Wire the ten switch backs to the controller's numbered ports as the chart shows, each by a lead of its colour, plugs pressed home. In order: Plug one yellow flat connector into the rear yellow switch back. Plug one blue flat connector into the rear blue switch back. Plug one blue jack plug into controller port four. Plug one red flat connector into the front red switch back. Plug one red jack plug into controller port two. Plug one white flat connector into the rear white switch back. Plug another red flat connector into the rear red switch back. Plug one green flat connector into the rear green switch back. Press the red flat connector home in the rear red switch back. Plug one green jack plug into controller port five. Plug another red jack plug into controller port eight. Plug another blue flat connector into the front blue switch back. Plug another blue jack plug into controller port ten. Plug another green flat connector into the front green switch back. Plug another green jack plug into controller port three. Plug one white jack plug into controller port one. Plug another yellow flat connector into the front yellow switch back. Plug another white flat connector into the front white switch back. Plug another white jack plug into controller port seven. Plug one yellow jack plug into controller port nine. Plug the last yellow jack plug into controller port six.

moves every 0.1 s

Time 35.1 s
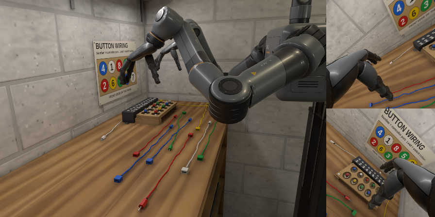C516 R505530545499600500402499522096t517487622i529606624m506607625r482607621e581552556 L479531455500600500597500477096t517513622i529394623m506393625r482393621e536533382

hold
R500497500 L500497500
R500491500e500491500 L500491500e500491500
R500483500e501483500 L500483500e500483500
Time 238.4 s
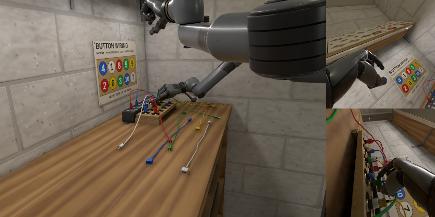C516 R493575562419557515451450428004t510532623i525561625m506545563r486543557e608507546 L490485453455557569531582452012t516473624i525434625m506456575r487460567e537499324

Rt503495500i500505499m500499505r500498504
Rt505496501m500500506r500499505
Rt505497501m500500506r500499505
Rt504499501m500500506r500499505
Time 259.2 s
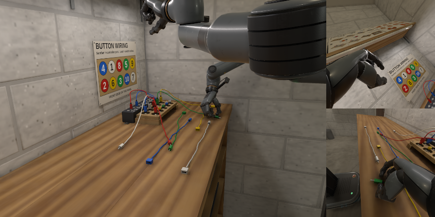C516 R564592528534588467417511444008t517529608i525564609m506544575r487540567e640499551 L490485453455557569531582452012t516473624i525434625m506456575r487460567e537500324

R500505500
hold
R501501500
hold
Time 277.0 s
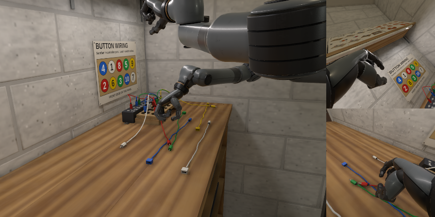C516 R504577464505588453401509507008t517529608i525564609m506544575r487540567e606533529 L490485454455557569531582452012t516473624i525434625m506456575r487460567e537500324

R505527490
R504519493
R502512496
R501505498
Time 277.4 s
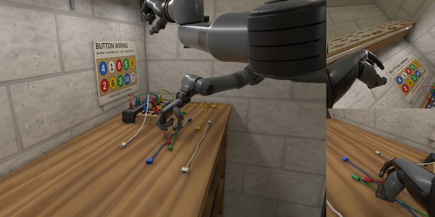C516 R505584462505588453401509508008t517529608i525564609m506544575r487540567e607537526 L490485453455557569531582452012t516473624i525434625m506456575r487460567e537500324

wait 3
R500500500
Rt500498500i500502501
R499501498500496500500t500496500i500503500
R498502495500491500500i500503500
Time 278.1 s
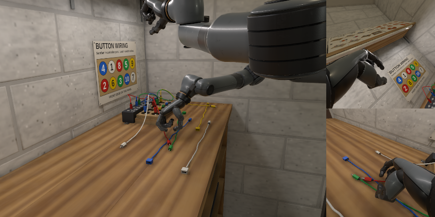C516 R505585461506588453401509505011t517527608i526565609m506544575r487540567e607536526 L490485454455557569531582452012t516473624i525434625m506456575r487460567e537500324

R497505492500483499500
R496506489500477499500
R495506487500474500500
R495506486500473500500
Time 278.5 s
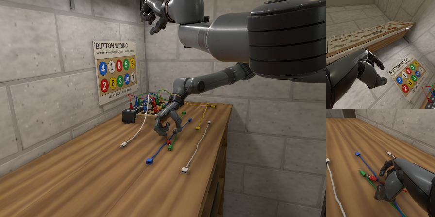C516 R504587457520588457404510475013t517525608i526567609m506544575r487540567e596530526 L490485454455557569531582452012t516473624i525434625m506456575r487460567e537500324

R496506486500473500500
R496506487500475500500
R497504489500481500500
R498502493500487500500
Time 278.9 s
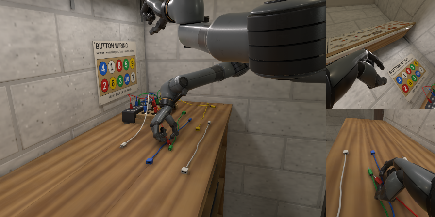C516 R502590452534588467418510443013t517525608i526567609m506544575r487540567e584525520 L489485453455557569531582452012t516473624i525434625m506456575r487460567e537500324

R500501497
R500500500500498500500
hold
hold
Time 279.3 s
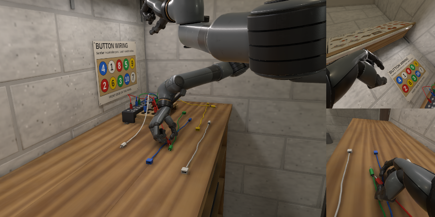C516 R502590452536588469422510438013t517525608i526567609m506544575r487540567e582525518 L490485454455557569531582452012t516473624i525434625m506456575r487460567e537500324

hold
hold
R501503499500500501500
R501506498
R501506498500499500500
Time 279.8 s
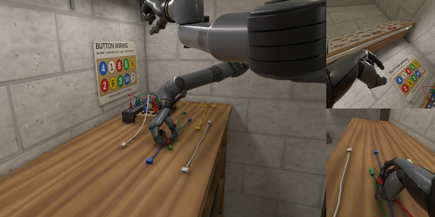C516 R502592451535589469422509438013t517525608i526567609m506544575r487540567e583526518 L490485454455557569531582452012t516473624i525434625m506456575r487460567e537500324

R500505499500499500500
R500504500
R501503500500502500500
R501502501500510500500
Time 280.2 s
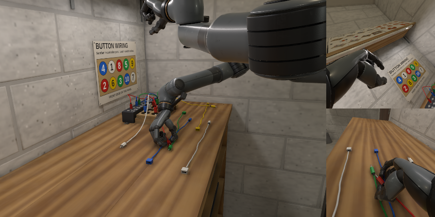C516 R502593451534589469420509440013t517525608i526567609m506544575r487540567e583526517 L489485453455557569531582452012t516473624i525434625m506456575r487460567e537500324

R501502502500519500500
R501502503500524500500
R502502503500527500500
R502502502500527500500
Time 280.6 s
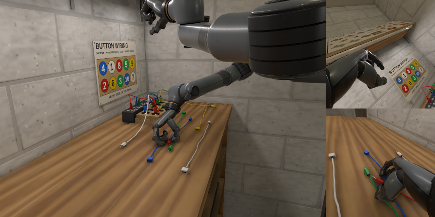C516 R503593451521588458405509471013t517526607i526567609m506544575r487540567e591530522 L490485454455557569531582452012t516473624i525434625m506456575r487460567e537500324

R502501502500527500500
R501501502500526501500
R501501502499522501500
R501501501499513500500
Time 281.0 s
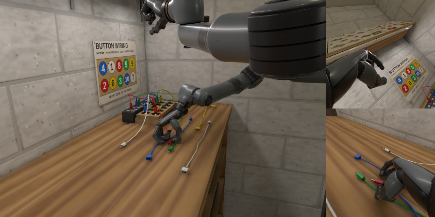C516 R502593452507588453400509502013t517526608i526567609m506544575r487540567e601539519 L490485453455557569531582452012t516473624i525434625m506456575r487460567e537500324

hold
hold
hold
R502501501501505500500t500503500i500497500
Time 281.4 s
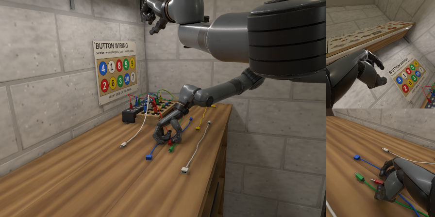C516 R503593451505588453401509506013t517525608i526567609m506544575r487540567e603540518 L490485454455557569531582452012t516473624i525434625m506456575r487460567e537500324

R503502502501510500500t500505500i499495500
R502503501500508500500
R501504500i500495500
Ri500495500
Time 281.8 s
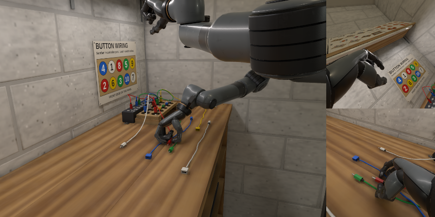C516 R503593452501588453402509515007t518529607i525562609m506544575r487540567e605543516 L490484453455557569531582452012t516473624i525434625m506456575r487460567e537500324

Rt500502500i500495500
Ri500495500
Rt499503501i499495500
Rt499499500i500499499
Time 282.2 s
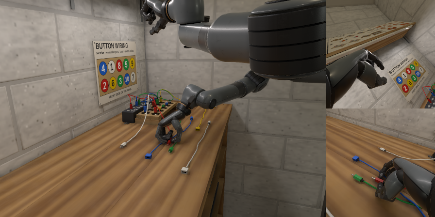C516 R503593452500588453402508515004t518530607i525558610m506544575r487540567e605543516 L490485453455557569531582452012t516473624i525434625m506456575r487460567e537500324

Rt500505499i500494497m500500498r500500499
Rm500500497r500500497
Rt500504499i500495498m500500497
Rt500504499m500500497r500500497
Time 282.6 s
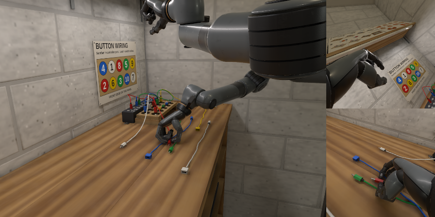C516 R503593452500588453402509515002t518531607i525556609m506544572r487540564e605543516 L490485453455557569531582452012t516473624i525434625m506456575r487460567e537500324

Rt500505499i499495498
Ri499494497m500500498r500501498
Rt500506498m500500498r500501498
Rt501507498i500493496
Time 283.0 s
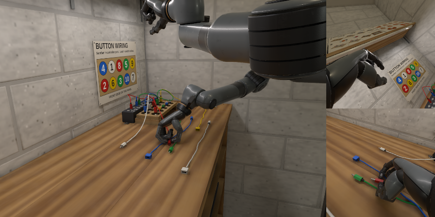C516 R503593451500588453402509515002t517532607i525556609m506544569r487541562e605543516 L490485453455557569531582452012t516473624i525434625m506456575r487460567e537500324

hold
Rt501508498i499492496m500500499r500500499
R500501501
R500497501t501509497i499491495m500500498r500500498
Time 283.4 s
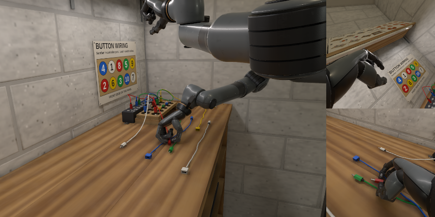C516 R503593452501588453402509515001t517532607i525555609m506544568r487541560e605543516 L490485453455557569531582452012t516473624i525434625m506456575r487460567e537500324

R500489502t501510496i499490494
R499479503t502511496i499490494m500501498r500501498
R498468509502500500500t502509497i499492496m500501498r500501498
R497459515503499500500t503506498i500494497m500501498e493483518
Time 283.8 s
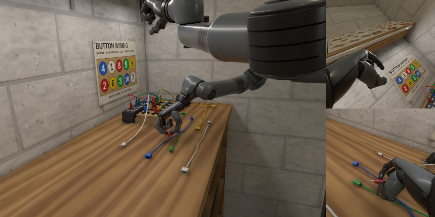C516 R503582455501589454402509515000t515533607i525555609m506545566r487542558e605541519 L490485453455557569531582452012t516473624i525434625m506456575r487460567e537500324

R495451521503499500500t503506498m500500498e491478522
R494448527504500500500t503508497i500492496r500501499e490476523
R493448532506500500500t502510496i499491495
R493451534507499500500t503511495i499489493
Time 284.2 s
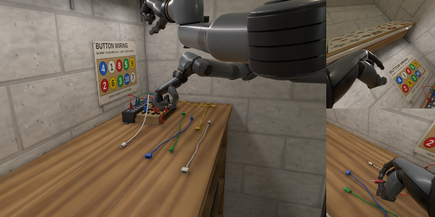C516 R500561467500592461402507516000t516533607i525555609m506545564r486543557e601531528 L490485454455557569531582452012t516473624i525434625m506456575r487460567e537500324

R492459539508499500500t503512494i499488492
R491470544510500499500m500500499
R489481551512500499500t503508497i500492495r500500499
R488490556514499500500t502506497i499494496
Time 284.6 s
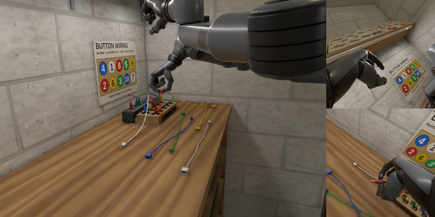C516 R496550485501596474401505516000t516533607i525555609m506545563r486543557e599521535 L490485453455557569531582452012t516473624i525434625m506456575r487460567e537500324

R488496558515499500500
R488498560516500500500t503508497i500492495
R488498559516500501500t503510496i499491494e500482509
R487498560516499501500t503511495i499490493e500482508
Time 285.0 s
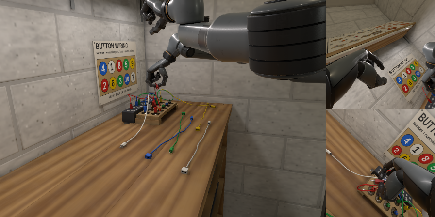C516 R490549515500600500401500516000t516533607i525555609m506545563r486543556e599513540 L490485454455557569531582452012t516473624i525434625m506456575r487460567e537500324

R487498560515499500500t503512494i499488492
R488499559515500500500t503514494i499487492
R488499560516500501500
R488499559516500501500
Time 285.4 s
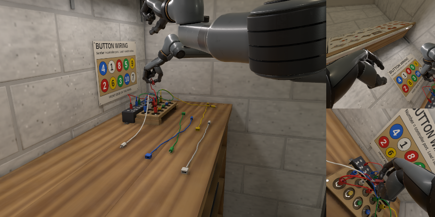C516 R484548542500597523401497515000t515534607i525555610m506545563r486543556e598507541 L490485454455557569531582452012t516473624i525434625m506456575r487460567e537500324

R488499559516499501500i499487491
R488500558515499501500
R487505553514500501500
R487512546512500501500
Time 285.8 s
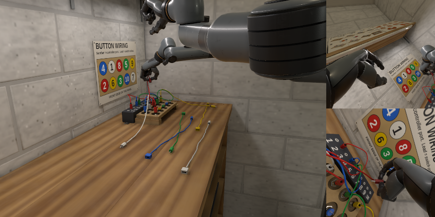C516 R479549567500591542401493513000t515534607i525555610m506545563r486543556e594505540 L490485454455557569531582452012t516473624i525434625m506456575r487460567e537500324

R487521537508499501500
R488529529505499501500
R489534519
R491536512
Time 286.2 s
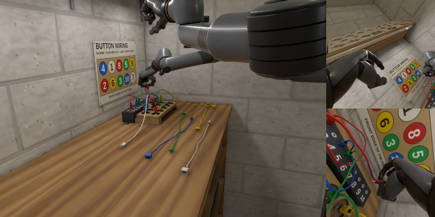C516 R474561580499588548401492512000t515534607i525555610m506545563r486543556e585508534 L490485454455557569531582452012t516473624i525434625m506456575r487460567e537500324

R494532505501500501500
R496526502
R498518500500500501500t505512494
R499510499t504508497i499491494
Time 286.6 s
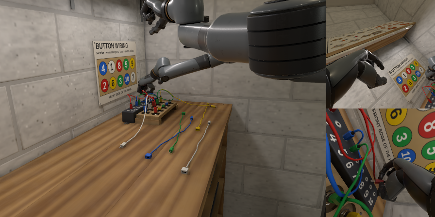C516 R472570581498587549401491512000t515534607i525555610m506545563r486543556e580511526 L490485453455557569531582452012t516473624i525434625m506456575r487460567e537499324

R500505499t504505498i500493496
hold
hold
Rt502506497
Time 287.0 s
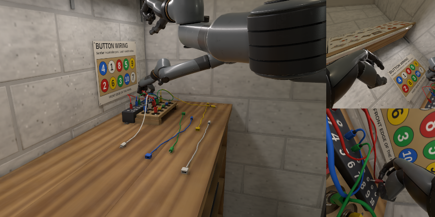C516 R472571581498587549401491512000t516533608i525555610m506545563r486543556e579511526 L490485454455557569531582452012t516473624i525434625m506456575r487460567e537500324

hold
hold
R501500498507502503500
R501500496513503506500
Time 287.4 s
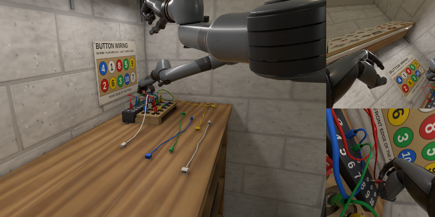C516 R472571581497585552401489512000t516533608i525554610m506545563r486543556e581513526 L490485453455557569531582452012t516473624i525434625m506456575r487460567e537500324

R502502495516504508500t502507497i500493495
R501501495515503508500t502508496i499492494
R500503497510502505500t502510496i499490493
R498503502t502511495i499489493
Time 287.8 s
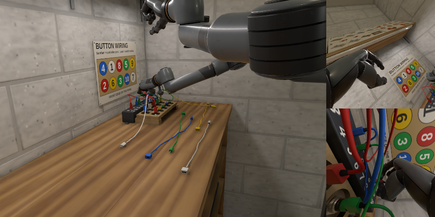C516 R473572579492573568403477513000t516533607i525554609m506545563r486543556e584519526 L490485454455557569531582452012t516473624i525434625m506456575r487460567e537500324

R498503505t502510496i499490494
R498502504t502506498i499494496
R499502503
R500503500
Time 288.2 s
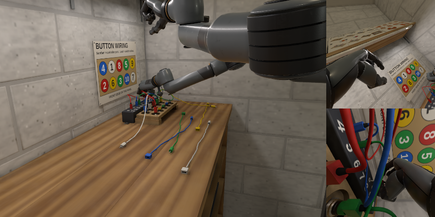C516 R472573581492573568404477513000t515533607i525554609m506545563r486543556e582518524 L490485454455557569531582452012t516473624i525434625m506456575r487460567e537500324

R501503498
R502503496i500493495
R502503496t503508497i499492495
R502501496t503507497i500493495
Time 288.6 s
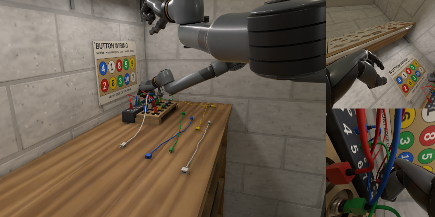C516 R472574579492573568403477513000t515533607i525554609m506545563r486543556e583519524 L490485454455557569531582452012t516473624i525434625m506456575r487460567e537500324

R501500495499500500500t503506498i500494496
R501500494498500500500t503507497i500492495
R500501493493500500500t503509496i499491494e502496506
R499501493488499499500t503510495i499490493
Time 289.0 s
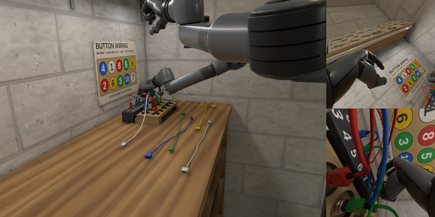C516 R473573578492576565404478514000t515533608i525555609m506545563r486543556e584519526 L490485454455557569531582452012t516473624i525434625m506456575r487460567e537500324

R499501494484499499500t504513494i499488492
R500501494482499500500t505514494i499486492
R500501494488499500500t506515493i499486491
Rt506515493i499485491
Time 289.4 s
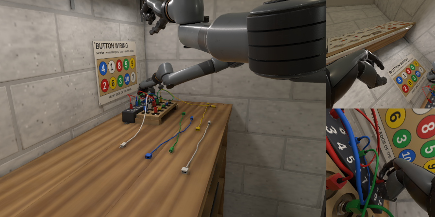C516 R473574576492588548403482518000t513534608i525555610m506545563r486543556e585516528 L490485454455557569531582452012t516473624i525434625m506456575r487460567e537500324

Ri499484490
hold
hold
R500502497504500500500
